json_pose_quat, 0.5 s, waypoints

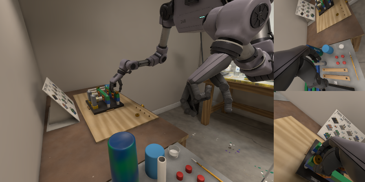R 403 -399 142, -2 -1 -100, 100 -3 -2, 32, tips 15 23 124, 23 70 125, 5 70 125, -11 40 66, -27 38 59. L 449 343 298, 4 37 -93, -52 80 30, 65, tips 15 -7 125, 24 -86 125, 5 -87 125, -11 -40 66, -27 -37 60. Base. Camera 772 510 466, -49 -81 -32, -84 53 -5
{"right": {"position": [0.403, -0.399, 0.142], "rotation": [0.002, -0.716, -0.698, 0.011], "gripper": 0.032, "thumb": [0.015, 0.023, 0.124], "index": [0.023, 0.070, 0.125], "middle": [0.005, 0.070, 0.125], "ring": [-0.011, 0.040, 0.066], "little": [-0.027, 0.038, 0.059]}, "left": {"position": [0.449, 0.343, 0.298], "rotation": [0.071, -0.261, 0.946, 0.178], "gripper": 0.065, "thumb": [0.015, -0.007, 0.125], "index": [0.024, -0.086, 0.125], "middle": [0.005, -0.087, 0.125], "ring": [-0.011, -0.040, 0.066], "little": [-0.027, -0.037, 0.060]}, "base": [0.000, 0.000, 0.000]}

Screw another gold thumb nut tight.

{"right": {"position": [0.403, -0.399, 0.143], "rotation": [0.004, -0.262, -0.965, 0.003], "thumb": [0.014, 0.023, 0.124], "index": [0.022, 0.069, 0.125]}, "left": {"position": [0.450, 0.343, 0.298], "rotation": [0.072, -0.261, 0.946, 0.179], "thumb": [0.015, -0.007, 0.124], "index": [0.024, -0.086, 0.126], "middle": [0.005, -0.088, 0.125], "ring": [-0.011, -0.040, 0.065]}}
